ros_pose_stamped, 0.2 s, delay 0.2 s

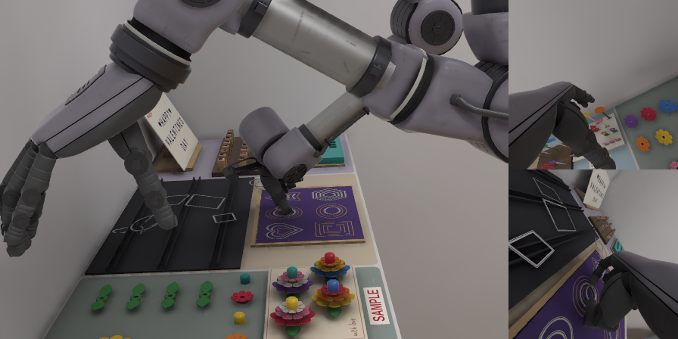R 133 -431 10, -29 -8 -95, 0 -100 9, 14, tips 15 25 109, 22 64 110, 5 45 64, -12 42 57, -28 40 52. L 394 281 283, 0 0 -100, -100 0 0, 96, tips 15 12 123, 26 -105 124, 5 -106 125, -16 -106 122, -40 -102 103. Base. Camera 315 870 500, -9 -95 -30, -99 12 -7
right_pose: {position: {x: 0.1327, y: -0.4305, z: 0.0095}, orientation: {x: 0.988, y: -0.007, z: -0.146, w: 0.044}}
right_gripper: {position: 0.0137}
right_thumb: {thumb_x: 0.0153, thumb_y: 0.0255, thumb_z: 0.1089}
right_index: {index_x: 0.0224, index_y: 0.0638, index_z: 0.1097}
right_middle: {middle_x: 0.0050, middle_y: 0.0446, middle_z: 0.0643}
right_ring: {ring_x: -0.0117, ring_y: 0.0421, ring_z: 0.0575}
right_little: {little_x: -0.0276, little_y: 0.0395, little_z: 0.0517}
left_pose: {position: {x: 0.3935, y: 0.2815, z: 0.2827}, orientation: {x: 0.708, y: -0.707, z: 0.000, w: 0.000}}
left_gripper: {position: 0.0960}
left_thumb: {thumb_x: 0.0150, thumb_y: 0.0120, thumb_z: 0.1231}
left_index: {index_x: 0.0259, index_y: -0.1054, index_z: 0.1244}
left_middle: {middle_x: 0.0050, middle_y: -0.1062, middle_z: 0.1253}
left_ring: {ring_x: -0.0161, ring_y: -0.1064, ring_z: 0.1217}
left_little: {little_x: -0.0397, little_y: -0.1020, little_z: 0.1032}
base: {forward: 0.0000, left: 0.0000, turn_left: 0.000}

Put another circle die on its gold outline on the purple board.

right_pose: {position: {x: 0.1323, y: -0.4309, z: 0.0049}, orientation: {x: 0.988, y: -0.007, z: -0.151, w: 0.045}}
right_thumb: {thumb_x: 0.0145, thumb_y: 0.0254, thumb_z: 0.1090}
right_index: {index_x: 0.0224, index_y: 0.0647, index_z: 0.1097}
right_middle: {middle_x: 0.0050, middle_y: 0.0447, middle_z: 0.0643}
right_ring: {ring_x: -0.0115, ring_y: 0.0417, ring_z: 0.0578}
right_little: {little_x: -0.0273, little_y: 0.0392, little_z: 0.0520}
left_pose: {position: {x: 0.3937, y: 0.2814, z: 0.2828}, orientation: {x: 0.708, y: -0.707, z: 0.000, w: 0.000}}
base: {forward: 0.0000, left: -0.0001, turn_left: 0.000}
